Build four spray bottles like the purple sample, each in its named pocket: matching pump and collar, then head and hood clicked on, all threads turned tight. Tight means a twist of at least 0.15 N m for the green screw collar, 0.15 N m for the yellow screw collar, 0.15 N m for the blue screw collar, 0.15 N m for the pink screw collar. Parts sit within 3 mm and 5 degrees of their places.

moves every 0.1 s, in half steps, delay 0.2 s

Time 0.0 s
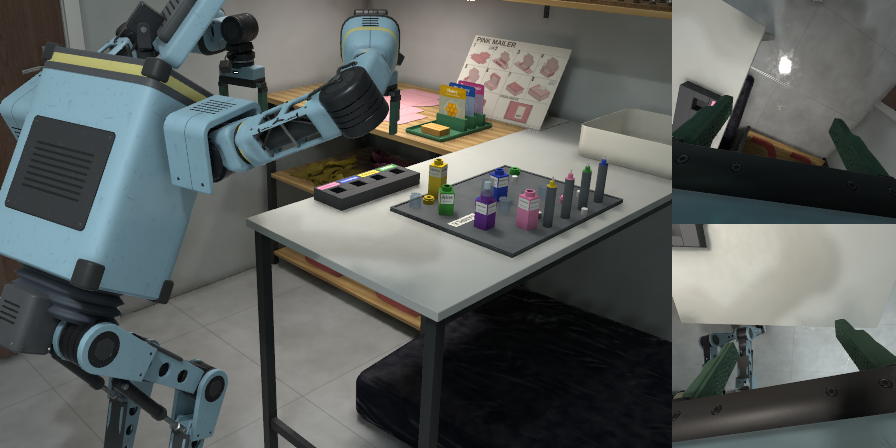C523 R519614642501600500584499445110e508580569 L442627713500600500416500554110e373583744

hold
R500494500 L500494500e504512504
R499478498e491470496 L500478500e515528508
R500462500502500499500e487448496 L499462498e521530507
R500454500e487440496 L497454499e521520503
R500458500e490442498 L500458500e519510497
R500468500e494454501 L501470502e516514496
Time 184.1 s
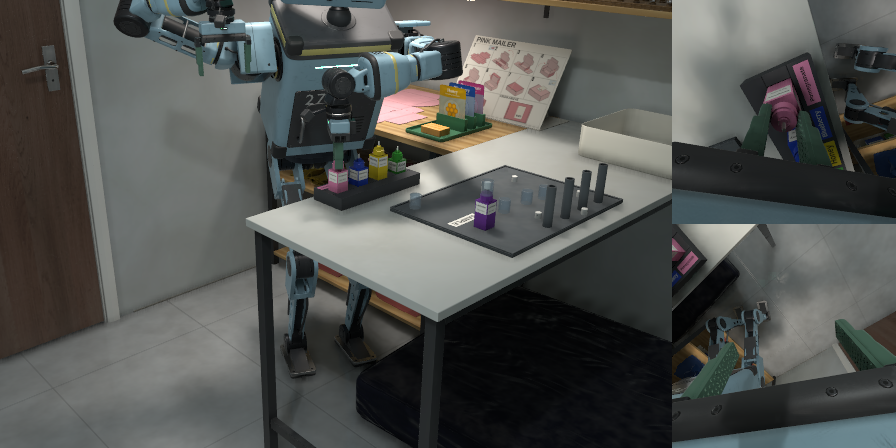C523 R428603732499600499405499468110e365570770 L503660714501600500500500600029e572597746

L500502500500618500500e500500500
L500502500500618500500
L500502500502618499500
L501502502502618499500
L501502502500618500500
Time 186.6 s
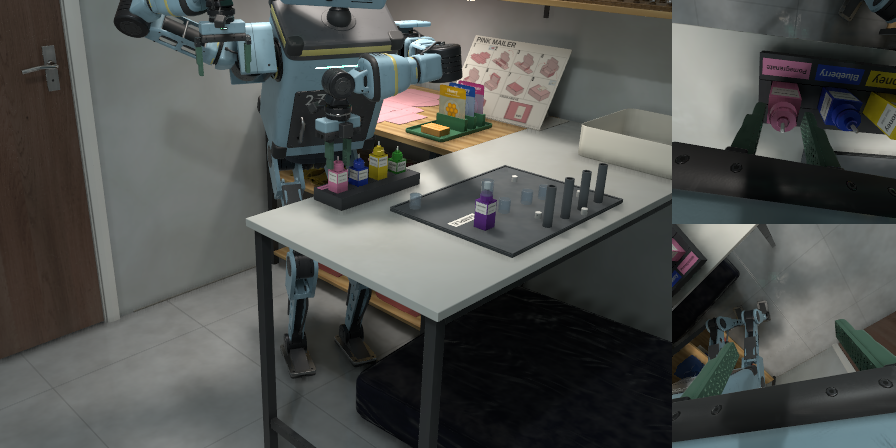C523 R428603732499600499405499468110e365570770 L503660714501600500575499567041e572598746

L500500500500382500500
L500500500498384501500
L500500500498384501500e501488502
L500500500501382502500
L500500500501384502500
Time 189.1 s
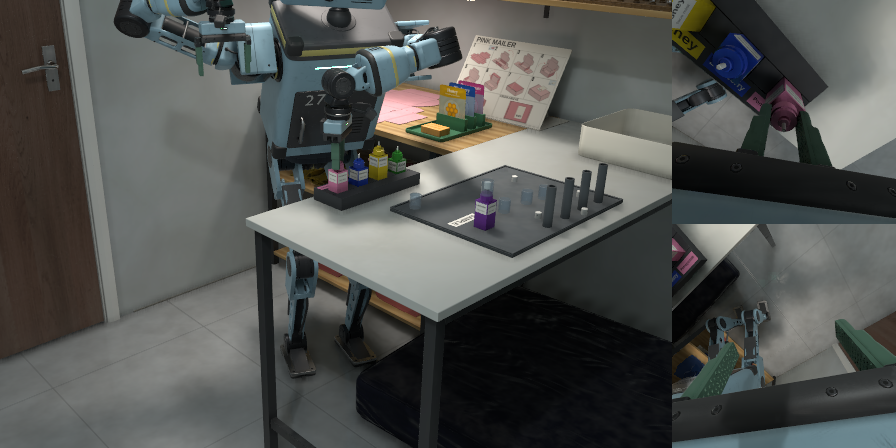C523 R428603732499600499405499468110e365570770 L503660714501600501464501407029e569588747

L500502500500616500500e502508499
L502502499500614500500
L502502499500614500500
L500502500500616500500
L500502500499616498500
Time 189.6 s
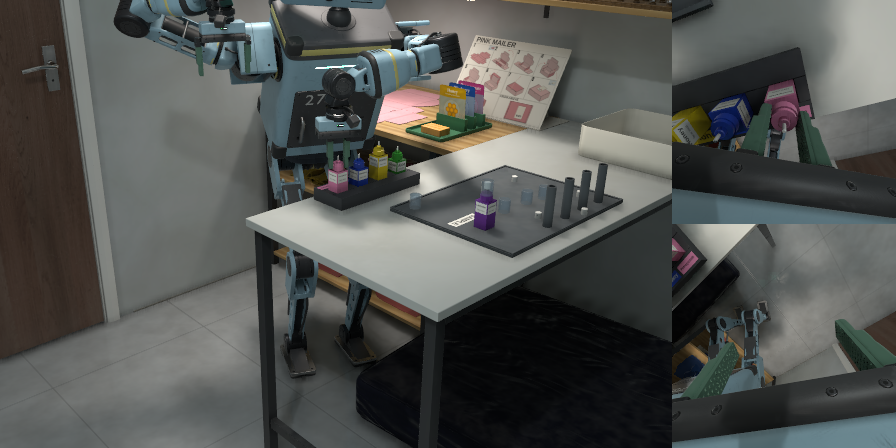C523 R428603732499600499405499468110e365570770 L503661714501600500401501488029e571592747

L500502500500614500500
L500502500500616500500
L500502500500616500500
L500502500500614500500
L500502500500614500500e500500500
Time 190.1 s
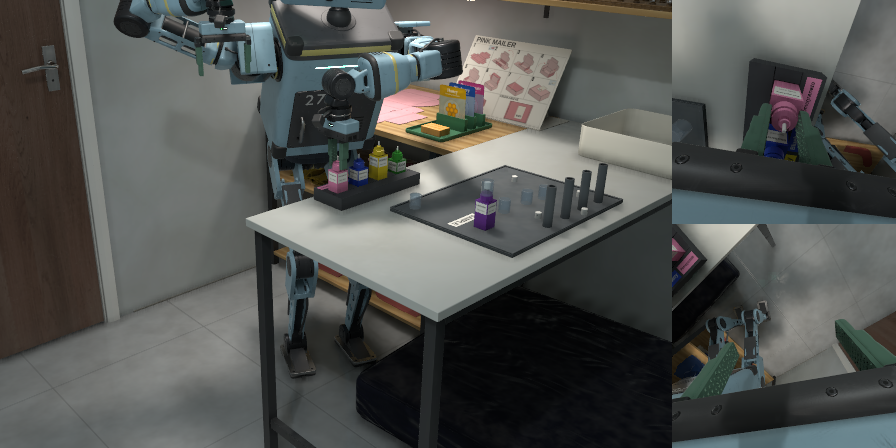C523 R428603732499600499405499468110e365570770 L503661714501600500444500583029e571596746

L500502500500614500500
L500502500500614500500
L500502500500616500500
L501502502500616500500
L501502502500616500500
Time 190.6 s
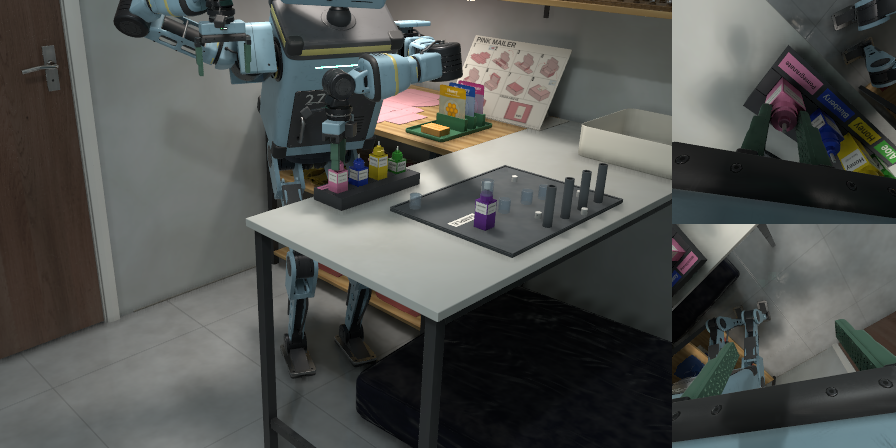C523 R428603732499600499405499468110e365570770 L503661714501600500546500589029e572597746

L501502502502614499500
L500502500502616499500
L500502500502614499500
L501502502499614498500
L501502502499614498500e500498500
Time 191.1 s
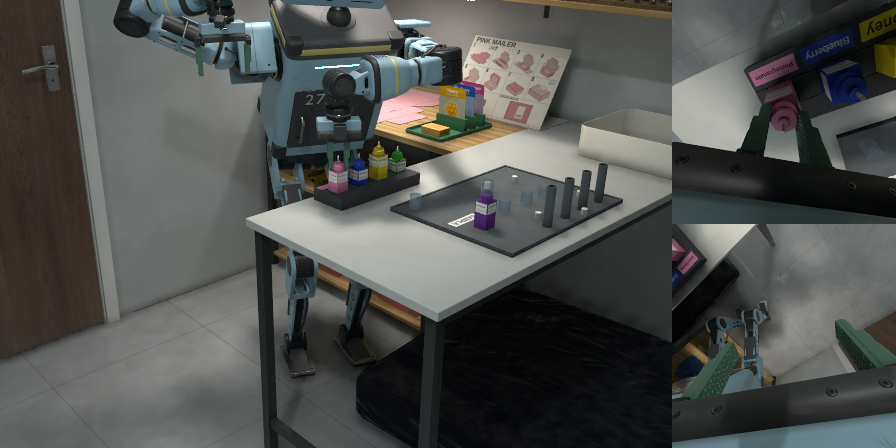C523 R428603732499600499405499468110e365570770 L503661714501600500600499500029e572600746

L501502502502608499500
L501502502502580499500
L500502500500546500500
L500502500500522500500
L500502500502510499500
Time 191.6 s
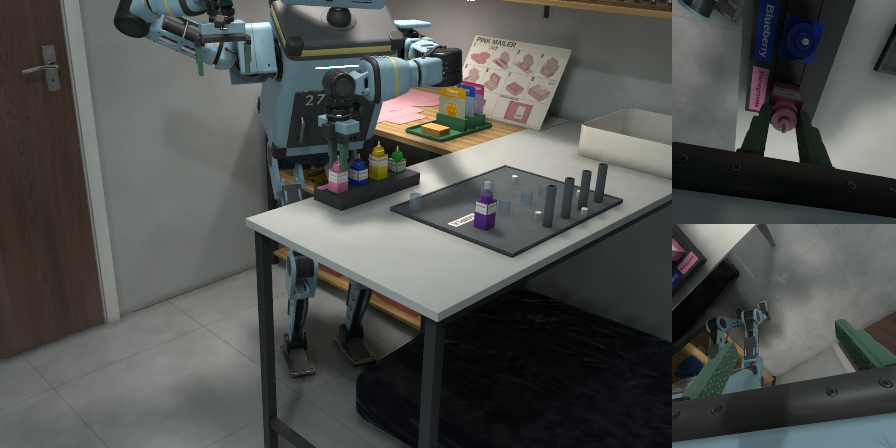C523 R428603732499600499405499468110e365570770 L503661714501600500563499422029e572601746

hold
hold
L501502502500500500500
hold
hold
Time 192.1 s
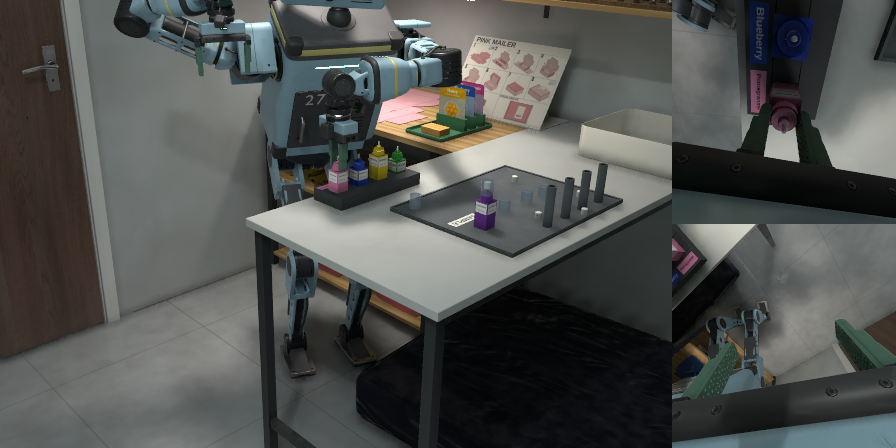C523 R428603732499600499405499468110e365570770 L503661714501600500557500418029e572601746

L500502500500498500514
hold
hold
hold
L500498500
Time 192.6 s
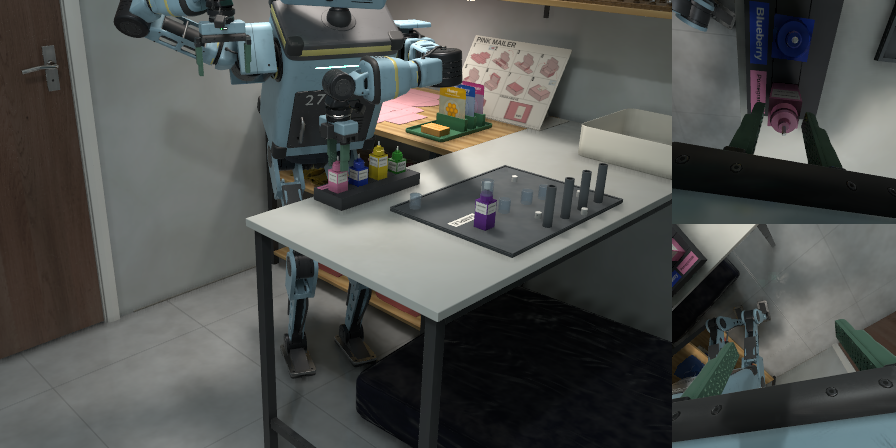C523 R428603732499600499405499468110e365570770 L503661714501600500557499418043e572601746

hold
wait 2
L500500500500460500500
L500500500500420500500
L498500501500406500500
L498500501500404500500
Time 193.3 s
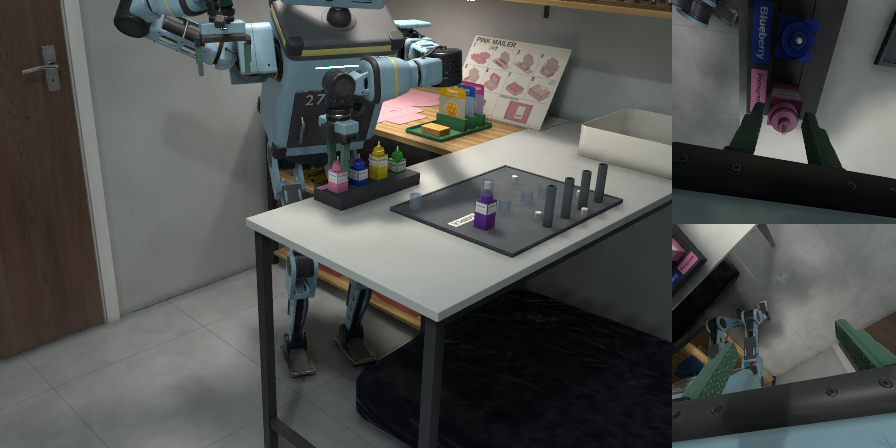C523 R428603732499600499405499468110e365570770 L503661714501600500567499425043e572601746

L500500500500402500500
L502500499501402502500e500492500
L500500500501402502500
L500498500500404500500
L500500500500404500500
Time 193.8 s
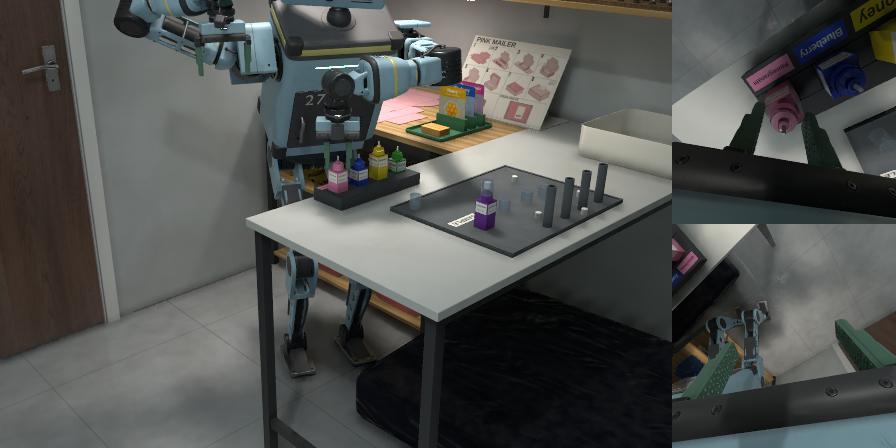C523 R428603732499600499405499468110e365570770 L503661714501600500600499507043e572600746

L500500500500412500481
L500500500500444500500
hold
hold
L500500500500500500500
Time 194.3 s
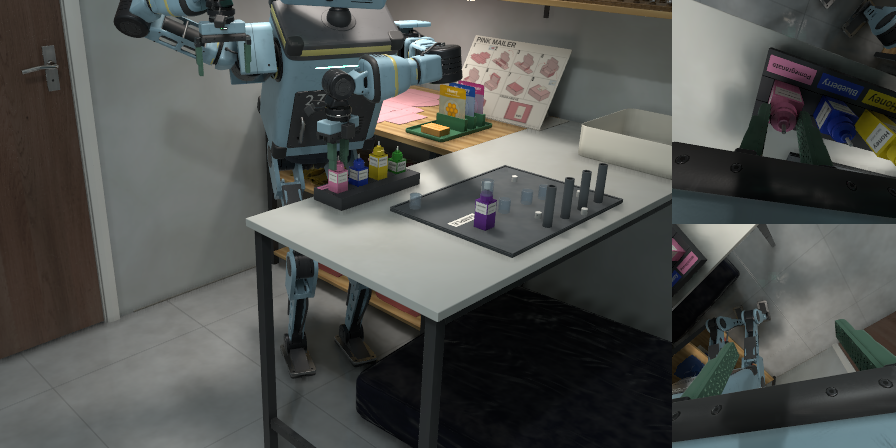C523 R428603732499600499405499468110e365570770 L503661714501600500566499575029e572599746

L500500500500500500495
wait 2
L500500500500548500500
L500502500500596500500
L500502500500612500500
L500500500500616500500e500500500
L500500500500616500500
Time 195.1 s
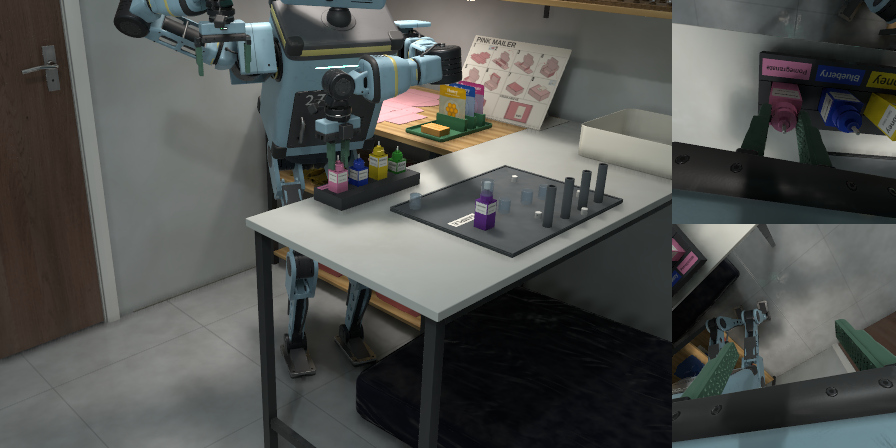C523 R428603732499600499405499468110e365570770 L503661714501600500587499549029e572600746

L500500500500616500500
L500500500500618500500
L500500500500610500500
L500500500500582500500
L500500500500546500500
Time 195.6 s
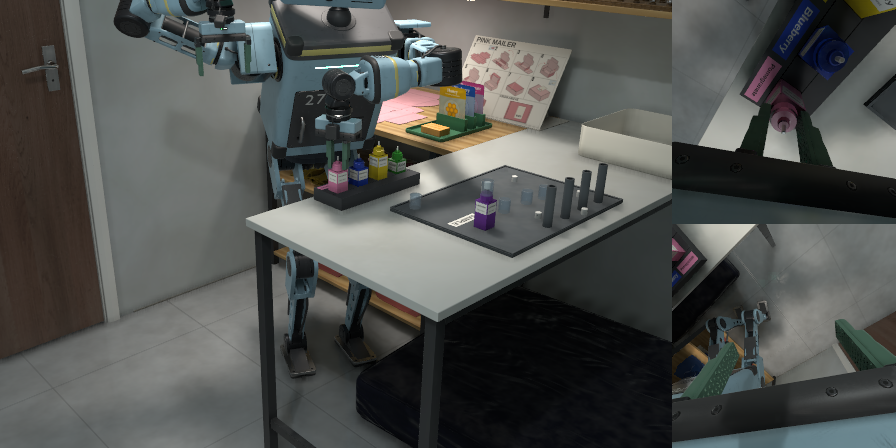C523 R428603732499600499405499468110e365570770 L503661714501600500585500448030e572601746

L500500500500526500500
L500500500500514500500
hold
hold
L500500500500502500514
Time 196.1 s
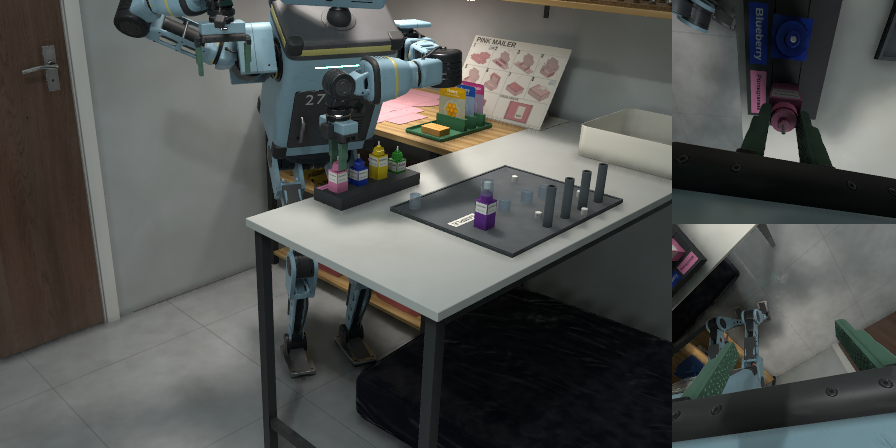C523 R428603732499600499405499468110e365570770 L503661714501600500555500417029e572601746

hold
hold
hold
hold
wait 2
L500496500
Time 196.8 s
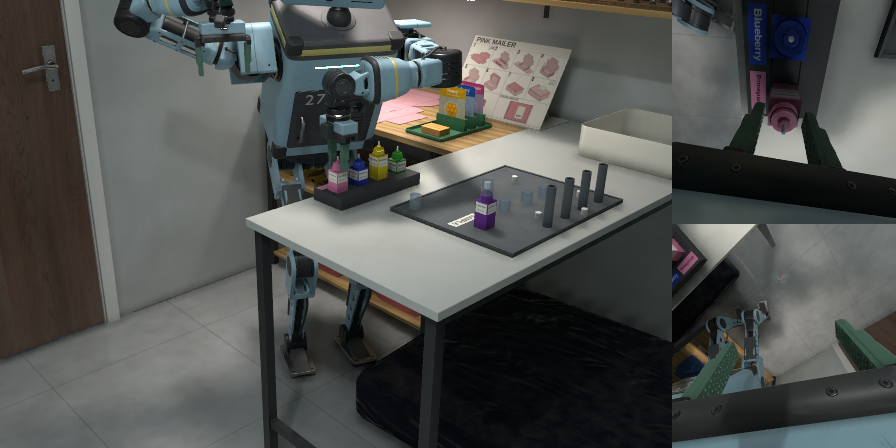C523 R428603732499600499405499468110e365570770 L503661714501600500554500416043e572601746

L499478503
L504458503
L521444507500494500500
L547444514500488500500
L578468521500480500500e577472524
L601496527500472500500
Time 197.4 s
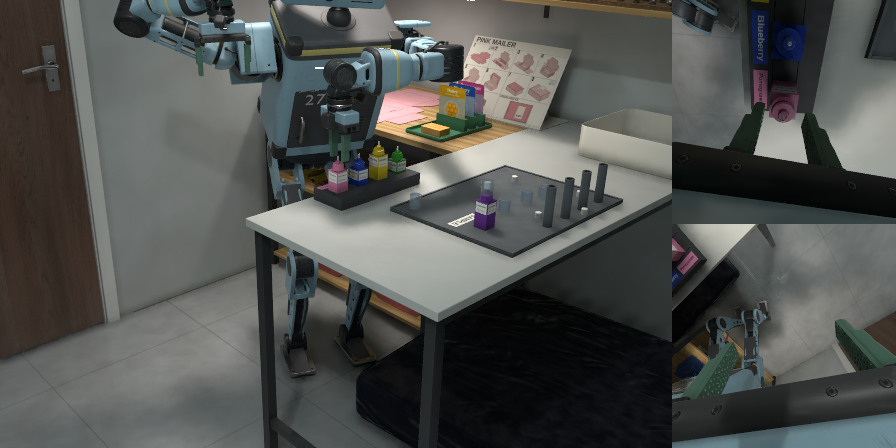C523 R428603732499600499405499468110e365570770 L505653715501600500556500417043e574597747

L610510532502470499500
L610516532502472499500
L610518532500472500500
L612518531500470500500
L612518531502470499500e586510569
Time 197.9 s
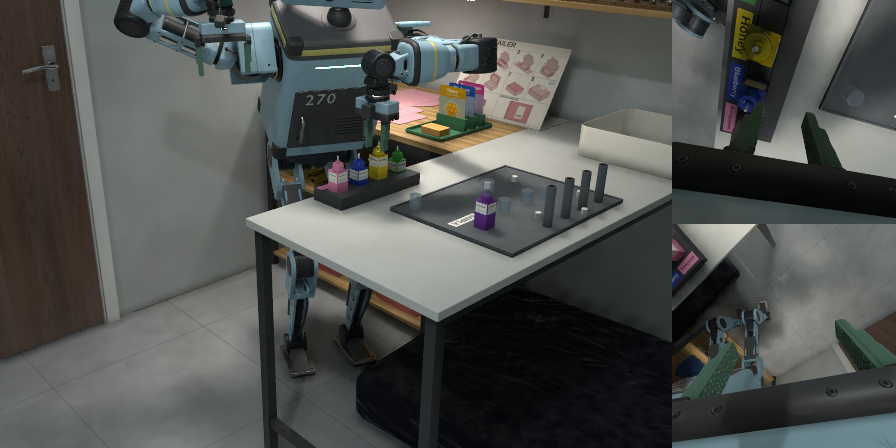C523 R428603732500600499405499468110e365571770 L531651722501600500574500433043e599595756

L610518532502470499500e581506576
L609518530500472500500e574508581
L611518529500472500486e567512585
L612518531502470499500e559510587
L610516532502470499500
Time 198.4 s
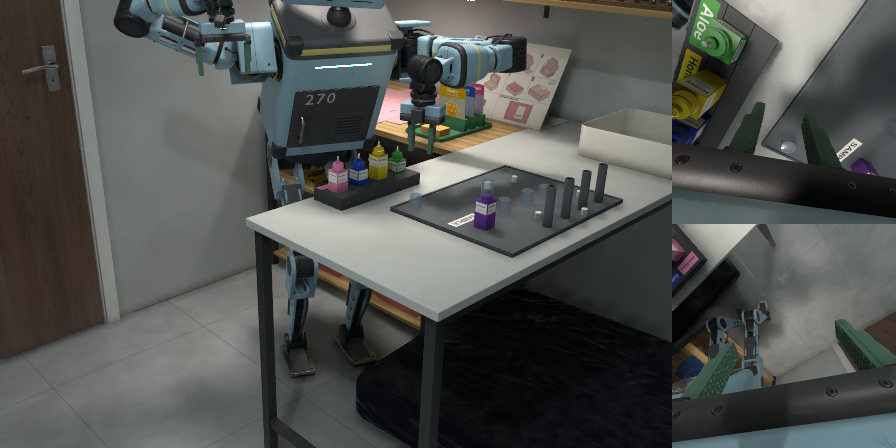C523 R428603732500600499405499468110e364570770 L561656731500600500590500456043e623598776

L610516532500472500500
L610518532500472500500
L611518529502470499500
L612518531502470499500
L610520532499472498500e515504575
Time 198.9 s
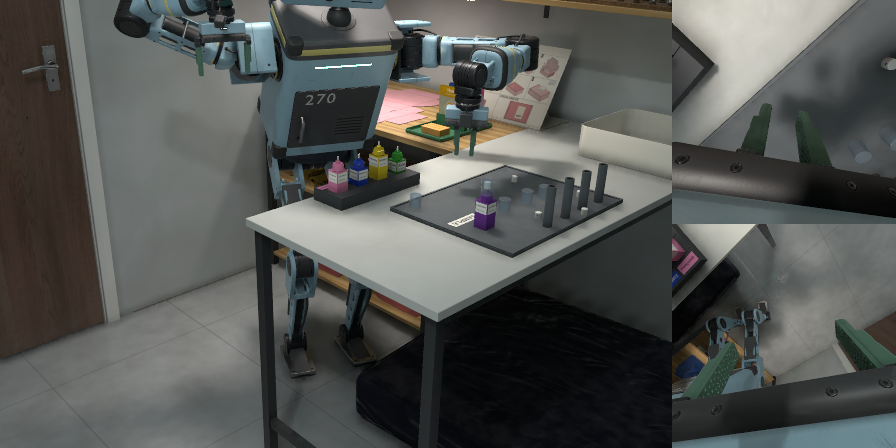C523 R428603732500600499405499468110e365570770 L591660740500600501598500482029e637602802

L607522531499472498500
L596530526500474500500
L579538523500478500500
L549538513501488497500
L523534506501494497500
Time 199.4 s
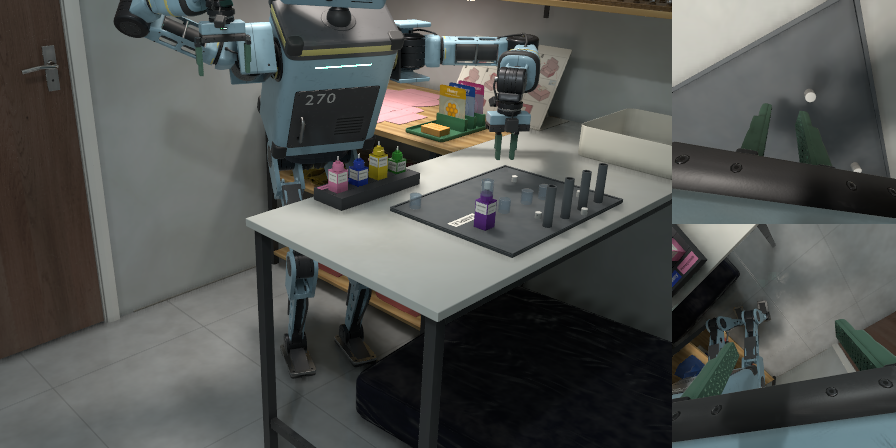C523 R428603732500600499405499468110e365570770 L620667749500600501600500509029e641605821

L507520501
hold
L500500500
hold
L500504500
L497520499
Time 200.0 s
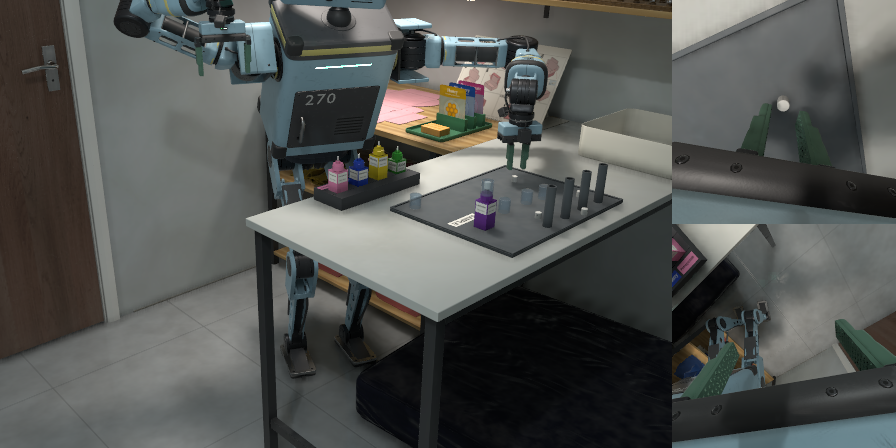C523 R428603732499600499405499468110e365570770 L627674751501600501599499516029e641607824

L497534499
L498538501
L500532500498500501500
L500522500
L500510500
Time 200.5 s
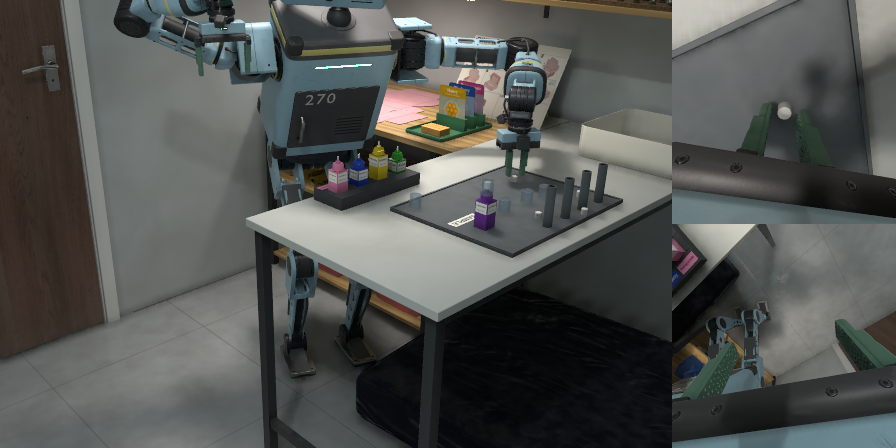C523 R428603732499600499405499468110e365570770 L627680751501600501599499516029e641608823

hold
hold
L500500500500500500479
hold
hold
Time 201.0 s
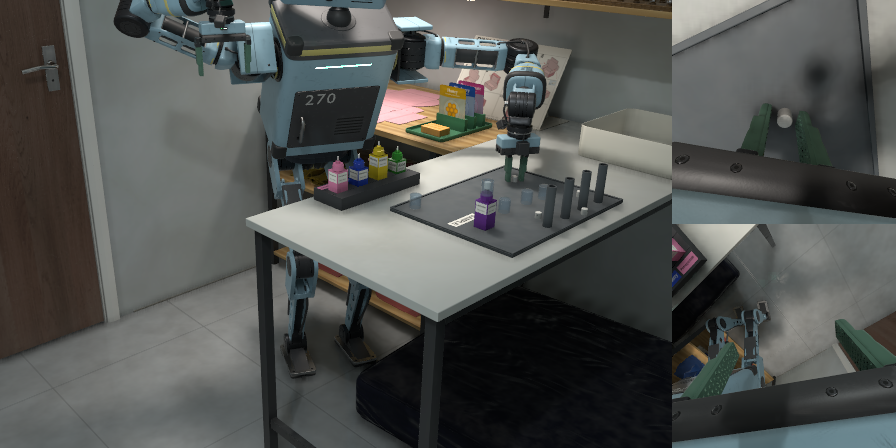C523 R428603732499600499405499468110e365570770 L627683751500600501599500516029e641609823

hold
hold
hold
L494480501
L482460500
L455450500e501480497
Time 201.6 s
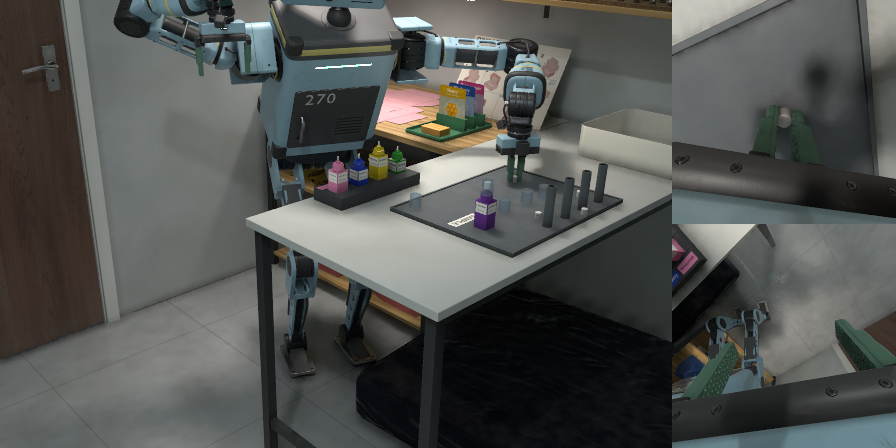C523 R428603732499600499405499468110e365570770 L627682751500600501599500516015e641609823

L425450502500498500500
L404454501
L395460501501498502500
L394464502501498502500
L392464503
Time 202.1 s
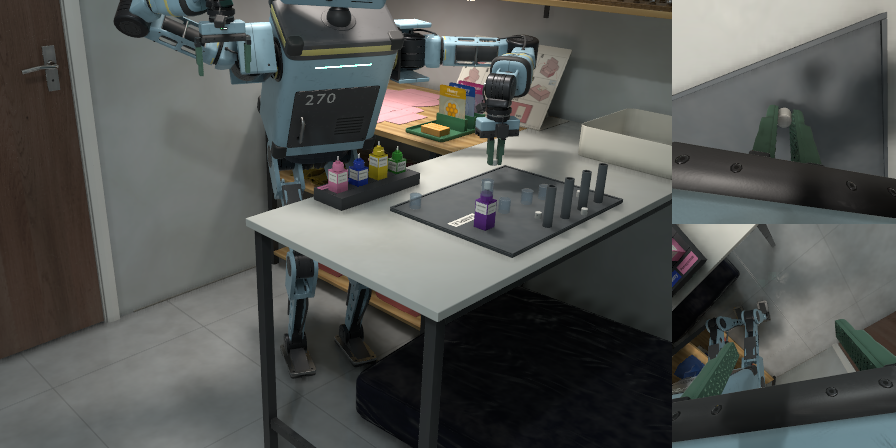C523 R428603732499600499405499468110e365570770 L609669751501600500599499517015e641605821

L389464502500498500500e486482431
L391464501e479478423
L391466501501498502500e475478419
L392466503501498502500e465478412
L392464503e456476408
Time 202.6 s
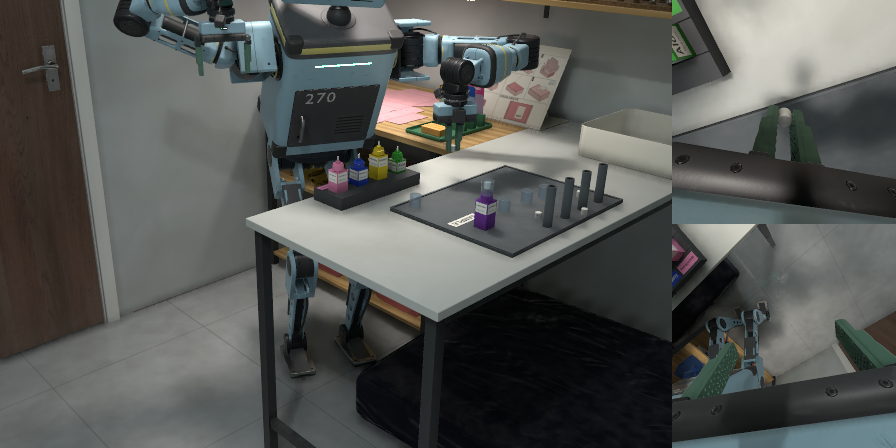C523 R428603732499600499405499468110e364570770 L579659751501600500598499518015e637601804

L392466503500498500500e450472409
L399476504e443474414
L411484502499498503500
L437500500
L464512500
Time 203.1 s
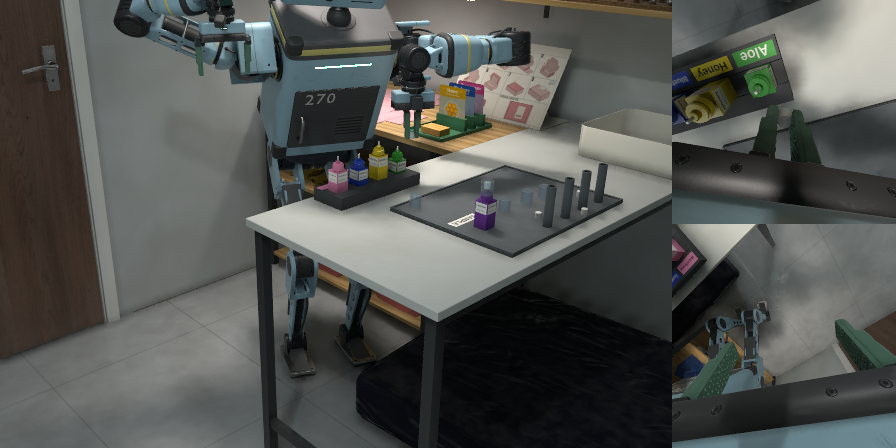C523 R428603732499600499405499468110e365570770 L551651752501600500598499520015e625594779

L487512500
hold
L500502500
hold
L500502500
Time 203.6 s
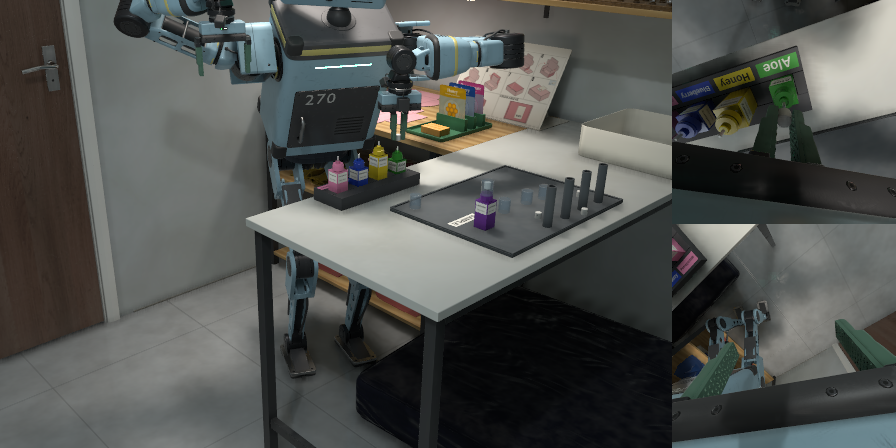C523 R428603732499600499405499468110e365570770 L544653752500600499598500521015e618595772

L502512499
L502522499502500499500
L500522500
L499516498
L499518498
L500524500
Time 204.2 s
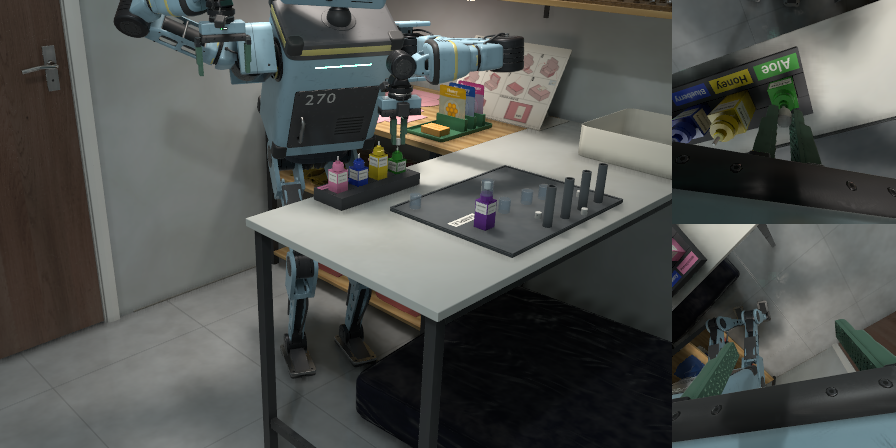C523 R428603732499600499405499468110e365570770 L544657752501600500598499521015e618597771

L500528500
L500530500
L500528500
L501528502
hold
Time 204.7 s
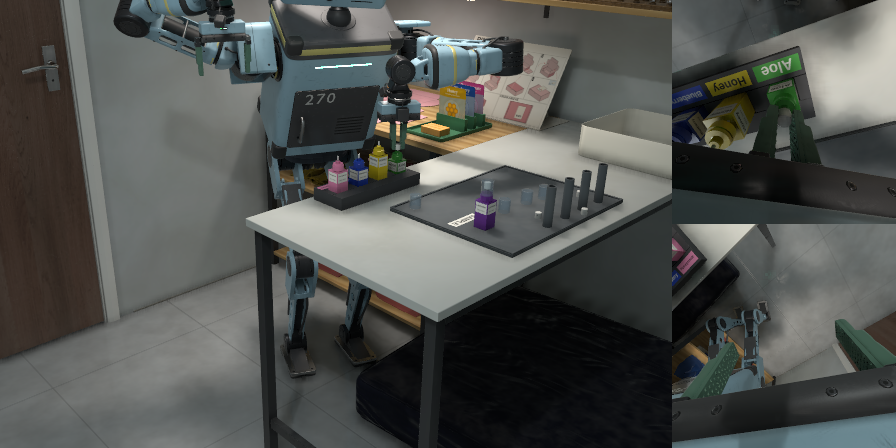C523 R428603733499600499405499468110e365570770 L544659752501600500598499521015e618599771

L503526501
L503516501
L501502502e497492499
L501494502
L500490500
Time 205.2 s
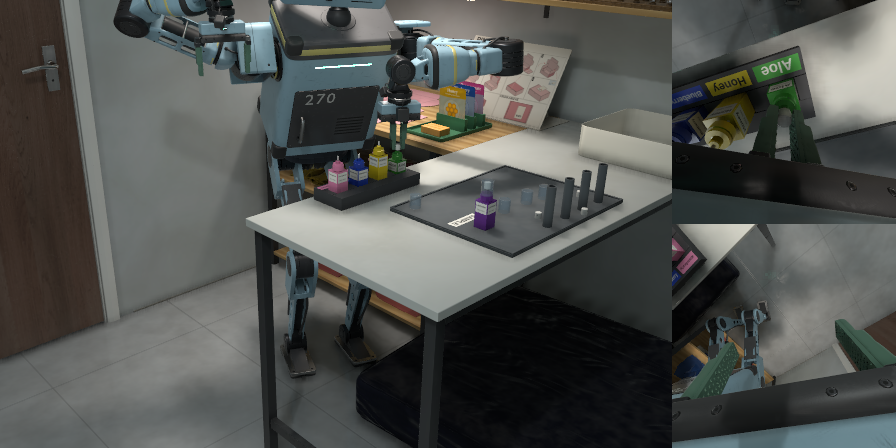C523 R428603732499600499405499468110e365570769 L544659752500600500598500521015e618599771

L500490500
hold
L500498500
hold
L500500500
L500506500
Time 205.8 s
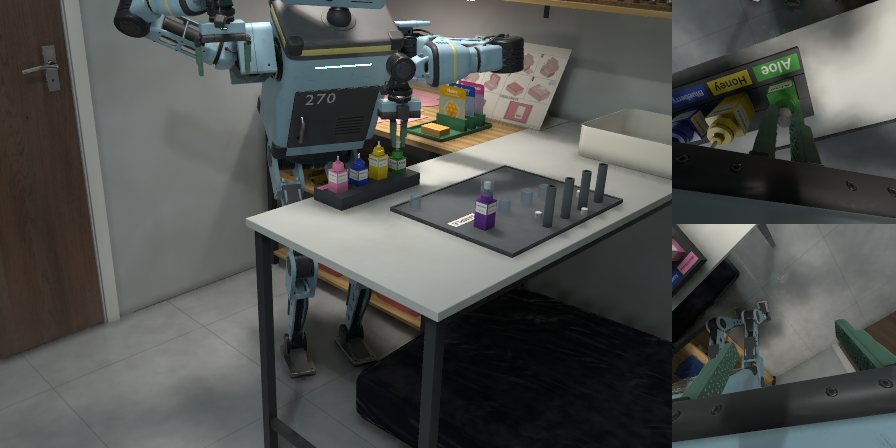C523 R428603732499600499405499468110e365570770 L544658752501600500598499521015e618597771

L500510500500500500514
L500508500
hold
hold
L500496500
L500476500500498500500
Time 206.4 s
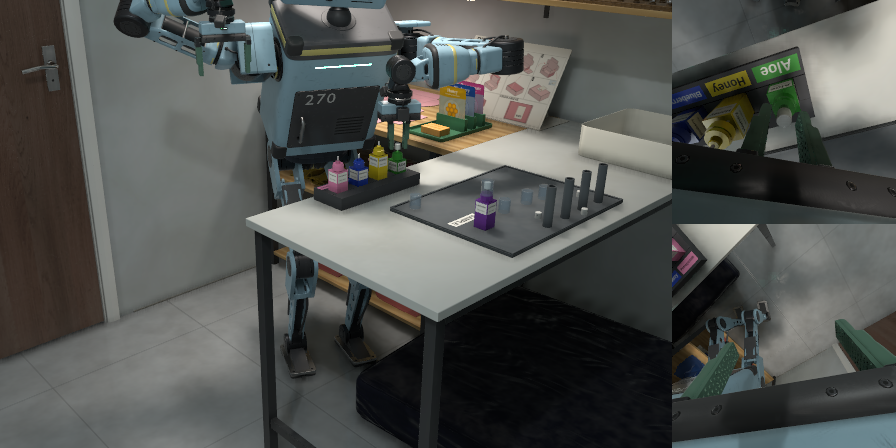C523 R428603732499600499405499468110e365570770 L544659752501600500598499521029e618598771

L508458498500492500500
L544462489500462500500
L581478479500430500500
L604496475500412500500e557500577
L611510471500402500500e550506578
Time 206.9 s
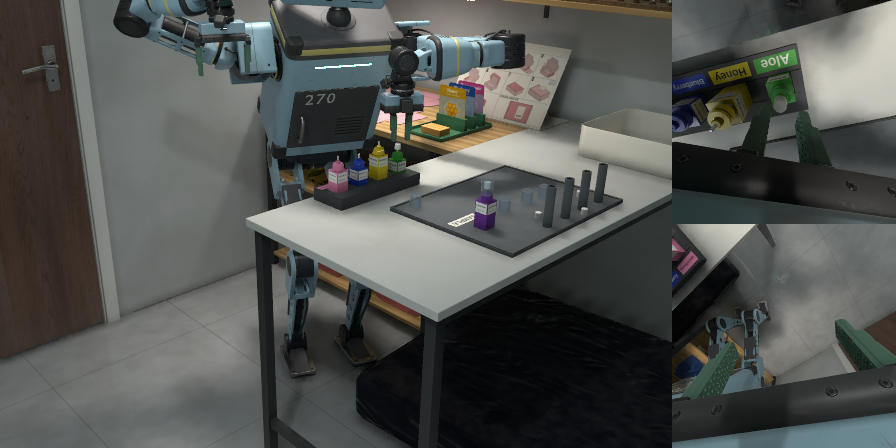C523 R428603732500600499405499468110e365570770 L548653751501600500594499533029e621595775

L613516470500400500500e545508576
L613518470500400500500
L613516470500400500500
L614518472500402500500
L614518472499400498500
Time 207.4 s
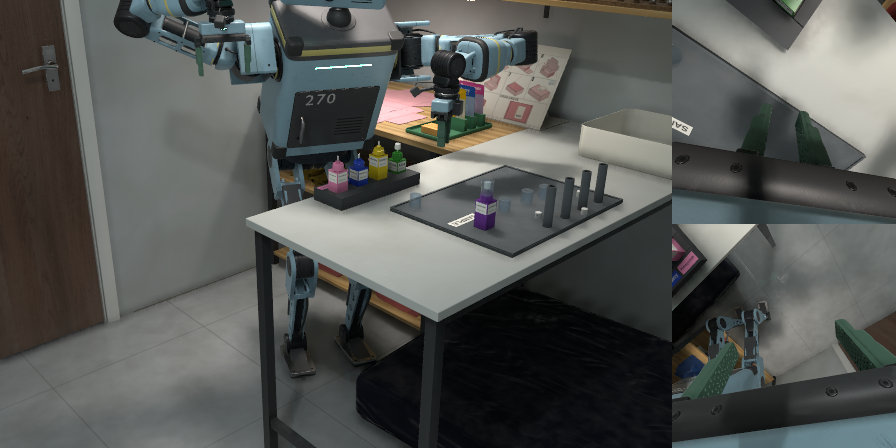C523 R428603732500600499405499468110e365571770 L578655743500600500533500595029e634597795

L611518471499402498500e510506529
L611518471500402500500e505504520
L613516470500400500500e504508512
L611516471500400500500e501508502
L611520471500402500500e498504492
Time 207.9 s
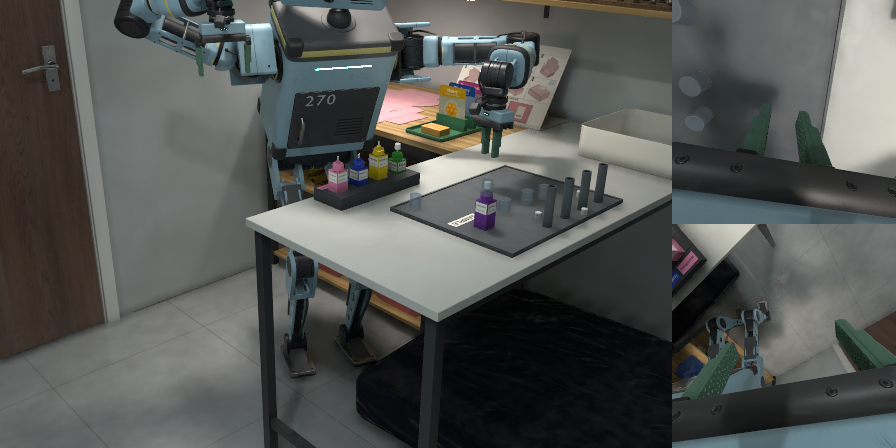C523 R428603732500600499405499468110e365571770 L608660736500600501442499582029e638600806

L612518468499402498500
L608518470499402498500
L608520470499402498500
L608520470499402498500
L597524471500412500500
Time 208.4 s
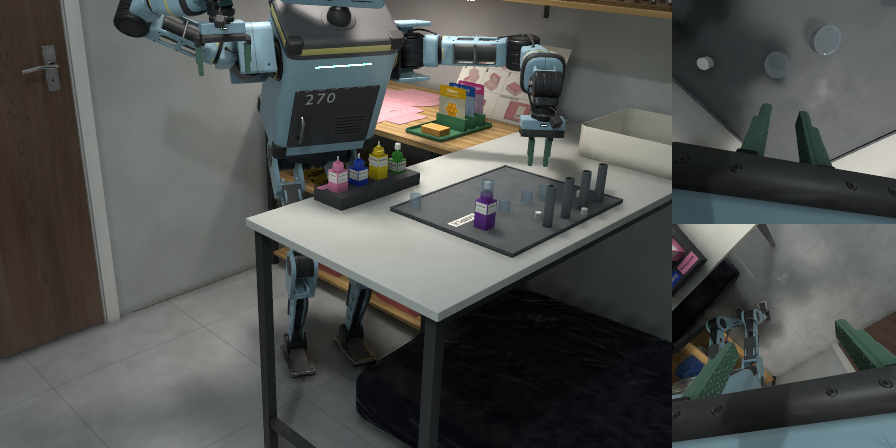C523 R428603732499600499405499468110e364570769 L639665728500600502400500501029e637602803

L582528477500426500500
L554530482501450497500
L528530488499474498500
L510520493499490498500
hold
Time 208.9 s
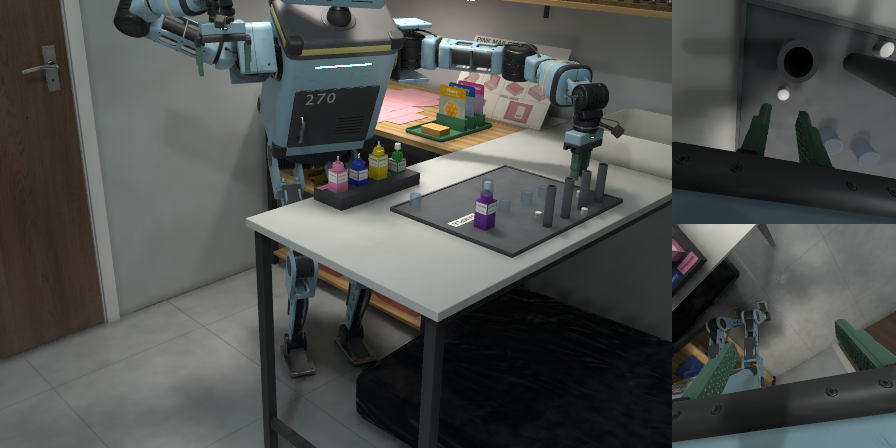C523 R428603732499600499405499468110e365570770 L663671722500600502426501433029e632607790

hold
hold
L499520498
L499538498
L497540499
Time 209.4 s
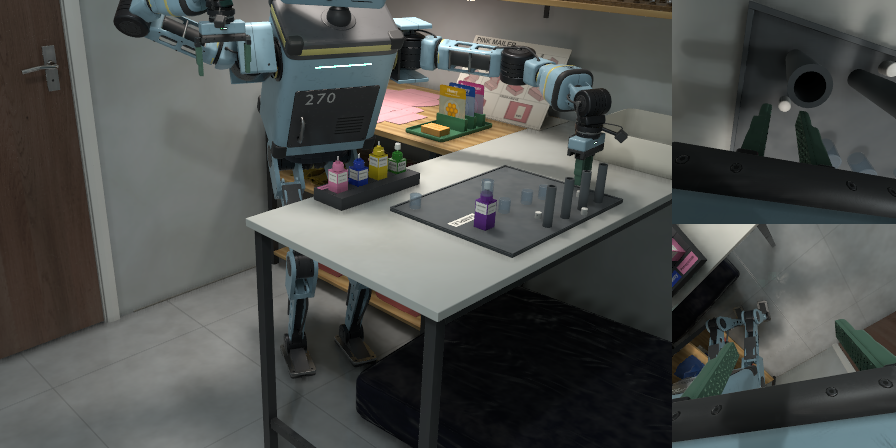C523 R428603732499600499405499468110e364570770 L665674721500600502429501429029e631608789

L497530499
L500522500
L500510500
L500504500
L500502500500500500479
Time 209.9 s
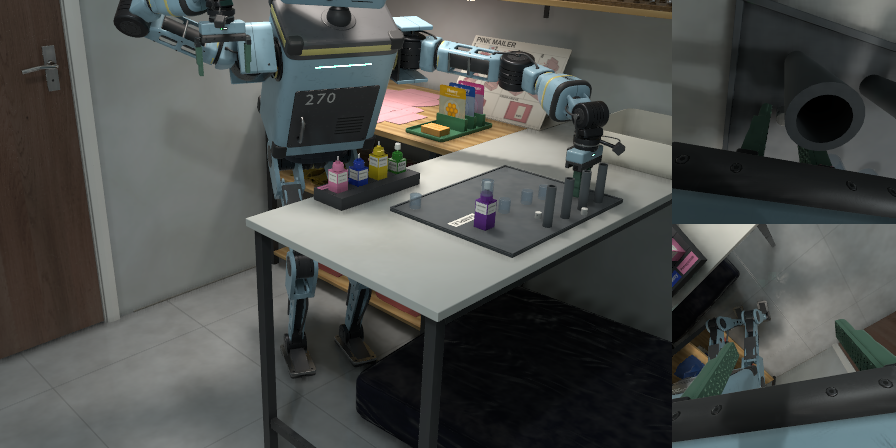C523 R428603732499600499405499468110e365570770 L664683721500600502429501429029e630612787

hold
hold
hold
hold
hold
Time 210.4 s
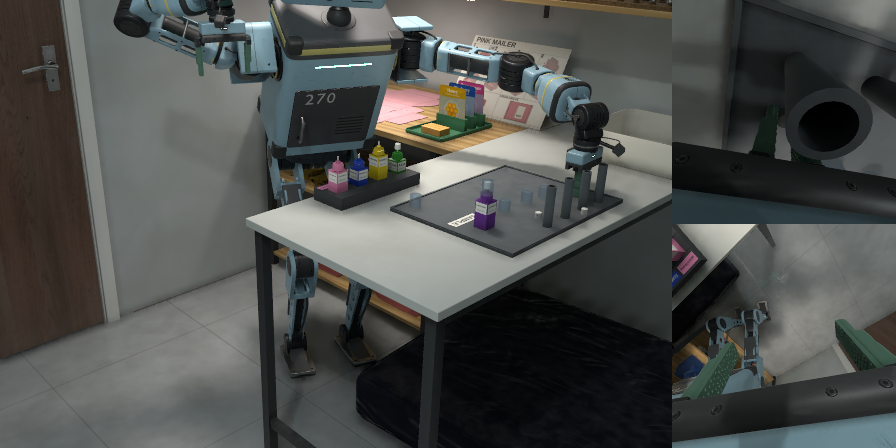C523 R428603732499600499405499468110e365570770 L664683721500600502429501429015e630613787

L496476500
L485452501
L456440502e518458531
L423442503e520460544
L397452505e517470538
L384464505501502502500
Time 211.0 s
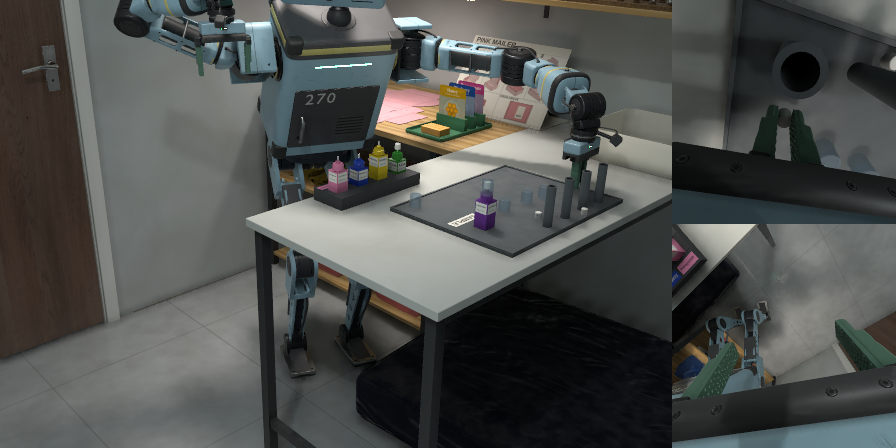C523 R428603732499600499405499468110e365570769 L660675721501600501429501429015e632607791

L375472505
L373478506
L374480503
L372480504499502503500
L375480505e488484472
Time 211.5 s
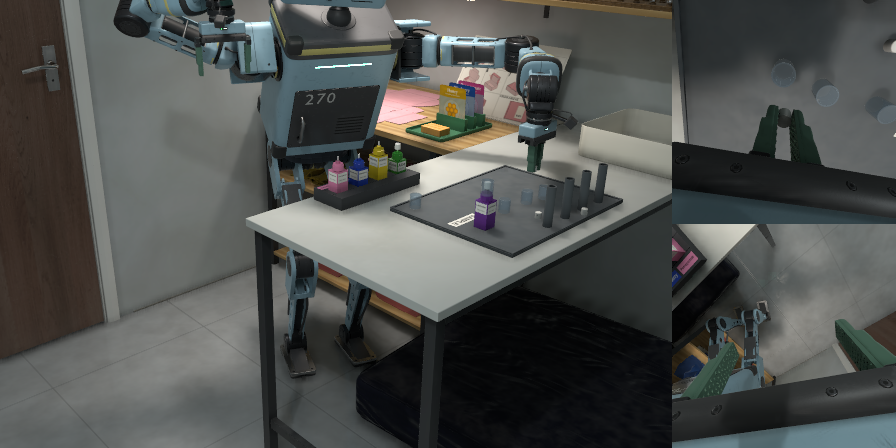C523 R428603732499600499405499468110e365570770 L629665723501600501429501430015e635602798

L372478504500502500500e483478466
L373478506
L374478503
L375484505
L372478504501502502500e457480437
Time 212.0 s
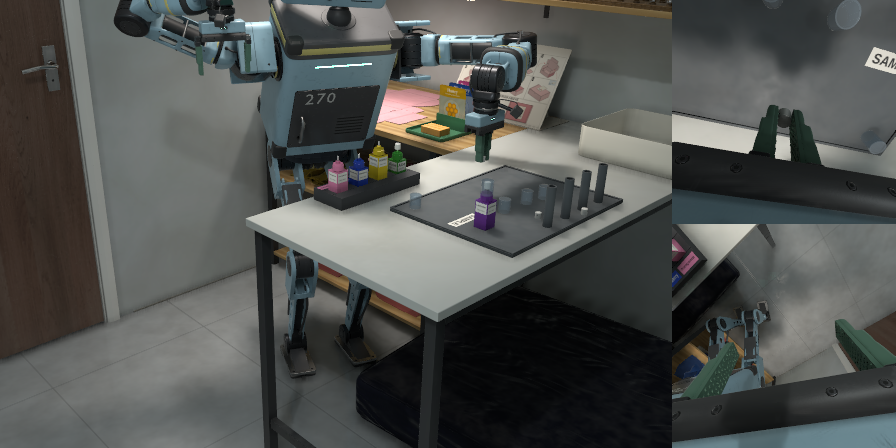C523 R428602732499600499405499468110e364570770 L594658724501600500428501431015e631597790

L375478505
L374478507500502500500
L375478505
L375480505
L375480505e419478438
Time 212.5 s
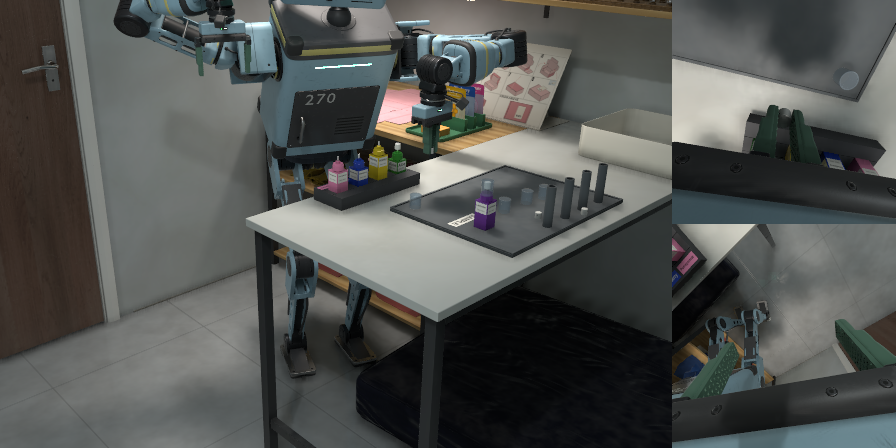C523 R428603732499600499405499468110e365570770 L560653725501600500427501432015e619593773

L375480505499502503500e413476443
L386486506
L402496505500502500500
L432508503
L461520502
